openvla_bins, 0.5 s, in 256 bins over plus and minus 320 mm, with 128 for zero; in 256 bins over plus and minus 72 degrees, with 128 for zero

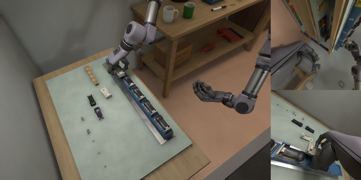R -84 -89 869, 5 64 77, -94 29 -18, 14, tips 15 26 108, 23 65 109, 5 45 63, -12 41 57, -27 39 52. L 308 -32 854, -59 -79 15, 46 -49 -74, 10, tips 15 -34 124, 22 -59 125, 5 -59 125, -12 -60 122, -31 -61 110. Base. Camera 707, -5 -62 -78

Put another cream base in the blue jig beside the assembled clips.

130 121 135 128 128 128 0 128 128 128 128 128 128 128 128 128 128 129 128 128 128 128 128 128 128 128 128 128 25 128 128 128 128 128 128 128 128 128 128 128 128 128 128 128 128 128 128
